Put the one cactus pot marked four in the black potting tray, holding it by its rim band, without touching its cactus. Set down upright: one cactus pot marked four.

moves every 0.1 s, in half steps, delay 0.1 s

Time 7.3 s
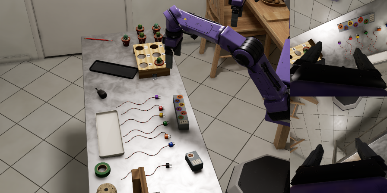C541 R598749678500600500461500408094e675716704 L518756608500600500461500408094e585713558

hold
B503500504
B511500514
B522501528
R492502500 L492504500 B533501543
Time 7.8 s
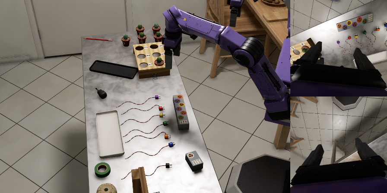C541 R594748678499600500463500407094e672716705 L516755605499600500463500407094e584713558

L490506497 B542502554
R492502498 B550503563
L498502496 B556504571
B559504575
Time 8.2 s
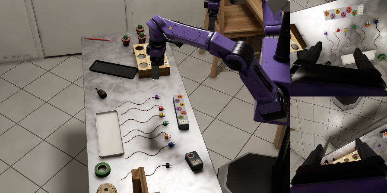C541 R564749671500600500479500402094e640716710 L498756586500600500479500402094e575713551

R496500498 L498502496 B560504577
B560504575
B557504572
B551503565
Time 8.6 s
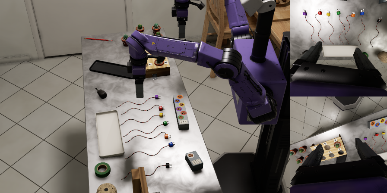C541 R521749652500600500504500400094e580716707 L479756553500600500503500400094e561712537

B543503555
B534502543
L506496502 B524501529
L504496504 B513501514
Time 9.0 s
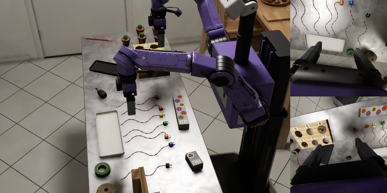C541 R501749637500600500516500401094e555716701 L472756534500600500516500401094e556712530

R508498506 L504496508
hold
hold
R500500500
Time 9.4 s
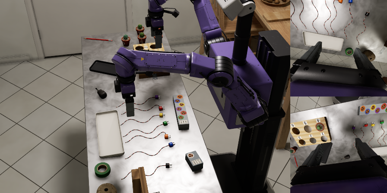C541 R500748637500600500517500402094e550716700 L471756534500600500517500401094e554713528

hold
hold
hold
R502502504 B500500500
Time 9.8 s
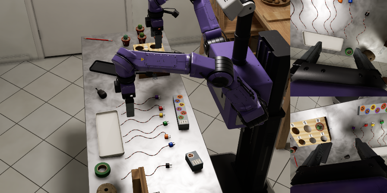C541 R500749636500600500518500402094e550716700 L471756533500600500517500402094e554713528

R505516524e492524530
R505534548500500500491e485554557
R508558575e477588585
R511576593500500500492e478614597
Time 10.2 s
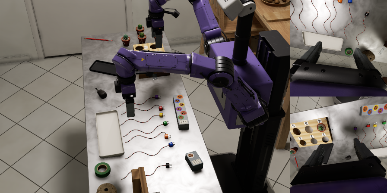C541 R500752640500600500518500402085e549719704 L471756533500600500517500402094e554712528

R511592597e482632597
R511602593500500500491e491640588
R509608581e502634572
R508610569e515620557
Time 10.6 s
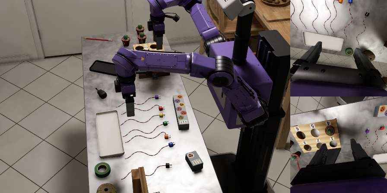C541 R502768657500600499518499402068e546744722 L471756533500600500517500402094e554712528

R507600550e520596541
R506582534e516574527
R505552518
hold
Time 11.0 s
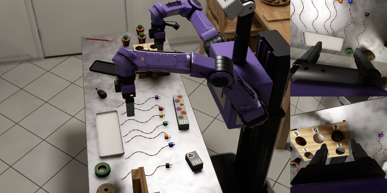C541 R503783664500600499518499402068e549758728 L471756533500600500517500402094e554712528

hold
R500502500
hold
hold
R500518500
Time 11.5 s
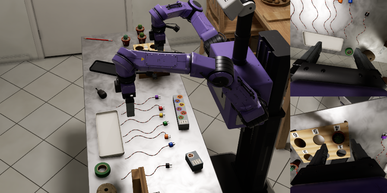C541 R503784664500600500518500402068e549759728 L471756533500600500517500402094e554712528

R502536500502500500500
R502554500
R502560500
R500556500
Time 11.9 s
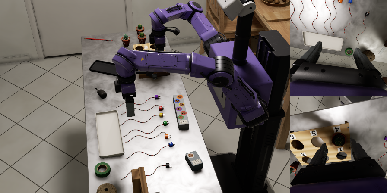C541 R503789664500600500518500402068e549761728 L471756533500600500517500402094e554712528

R500546500
R500532500
R500522500500500500493
R500514500
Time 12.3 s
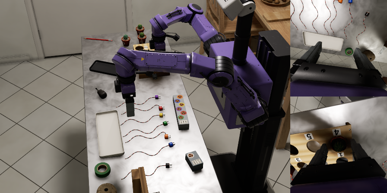C541 R503797664500600501518501402064e550765729 L471756533500600500517500402094e554712528

R502508500500500500493
R502504500500500500493
R502500500500500500493
R500500500500500500493
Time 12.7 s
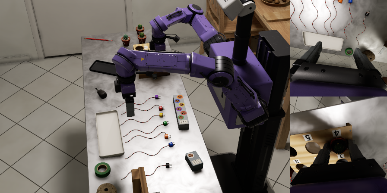C541 R503798664500600501518501402050e551765730 L471756533500600500517500402094e554712528

R500500500500500500493
hold
R500500500500500500493
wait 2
R500480500
R500460500
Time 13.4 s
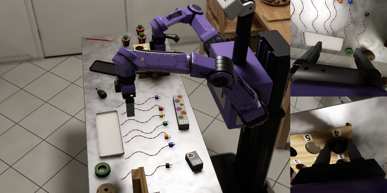C541 R503798664500600501518501402049e551765730 L471756533500600500517500402094e554712528

R500442500
R496436500
R480434501
R458436504
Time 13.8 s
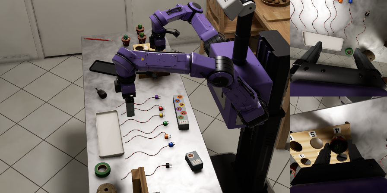C541 R503790664500600500518500402049e550762729 L471756533500600500517500402094e554712528

R426452506
R399470508
R383486511
R375494513e442468461
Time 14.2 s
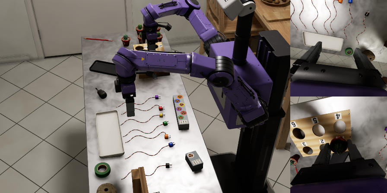C541 R489782666501600501518500402049e543751724 L471756533500600500517500402094e554712528

R373498513
R373502513
R373502513
R373502513
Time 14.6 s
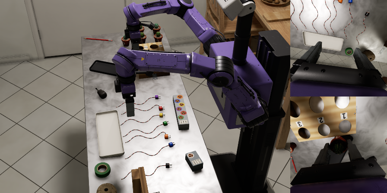C541 R469782668501600500518500402049e533747716 L471756533500600500517500402094e555712528

R375508513
R381522513e433504440
R403550511
R427574508
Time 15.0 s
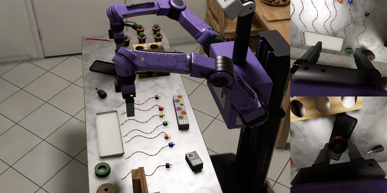C541 R451783669501600500518500402049e525745708 L471756533500600500517500402094e555712528

R458582506
R478572505
R492548504498500502500
R498526502
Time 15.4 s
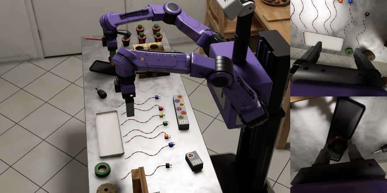C541 R444795670500600501518501402049e520749705 L471756533500600500517500402094e554712528

hold
hold
hold
hold
R502510500
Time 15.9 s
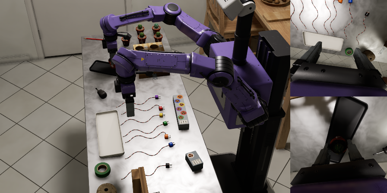C541 R444797670500600500518500402049e520751705 L471756533500600500517500402094e554713528

R502518500
R500524500
R500522500502500500500
R500518500
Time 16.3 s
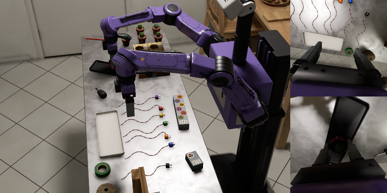C541 R444801670500600500518500402049e520752706 L471756533500600500517500402094e554713528

R500514500
hold
hold
hold
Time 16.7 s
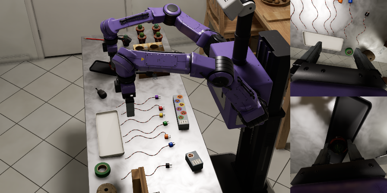C541 R444802670500600500518500402049e520752706 L471756533500600500517500402094e554712528

hold
R500502500500500500523
hold
hold
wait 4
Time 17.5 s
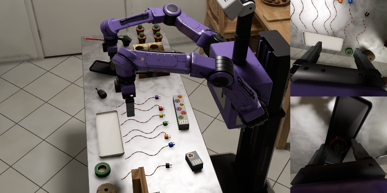C541 R444802670500600501518500402072e520752706 L471756533500600500517500402094e554713528

hold
R502496500
R502480500
R500460500e500490496
R500434500e499482490
R500414498
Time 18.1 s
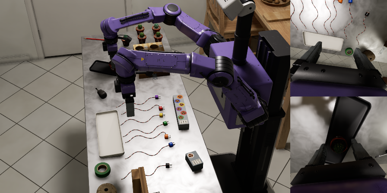C541 R444800670500600501518501402072e520751706 L471756533500600500517500402094e554712528

R500402498
R500400498
R500410500
R500426500
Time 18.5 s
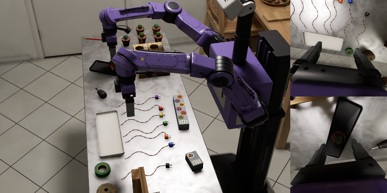C541 R444784670500600500518500402072e520745702 L471756533500600500517500402094e554713528

R500452500
hold
hold
hold
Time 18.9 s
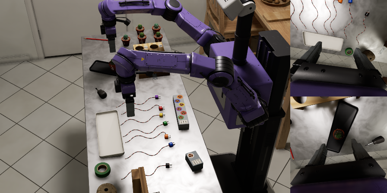C541 R444776670500600500518500402072e520742700 L471756533500600500517500402094e554713528

hold
hold
hold
hold
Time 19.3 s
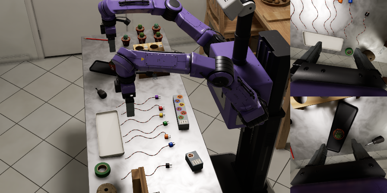C541 R444776670500600500518500402072e520742700 L471756533500600500517500402094e554713528

hold
hold
hold
hold
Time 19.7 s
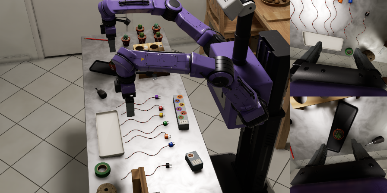C541 R444776670500600500518500402072e520742700 L471756533500600500517500402094e554713528

done
